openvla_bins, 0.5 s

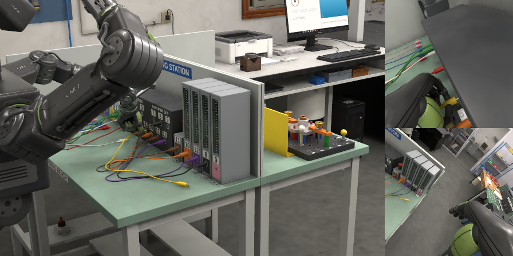R -144 -146 1319, 3 95 31, 85 -19 50, 96, tips 15 -12 123, 21 106 124, 4 106 125, -13 107 122, -28 104 102. L -189 23 2107, 36 87 35, 47 15 -87, 1, tips 16 -35 106, 18 -58 109, 6 -45 63, -10 -43 56, -22 -42 51. Base. Camera 710, -3 -95 -31

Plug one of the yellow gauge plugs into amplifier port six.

129 128 129 128 128 128 255 128 128 128 128 128 128 128 128 128 128 128 128 128 128 128 122 130 129 129 126 128 17 125 142 134 126 114 134 128 128 128 128 128 128 128 128 128 128 128 128
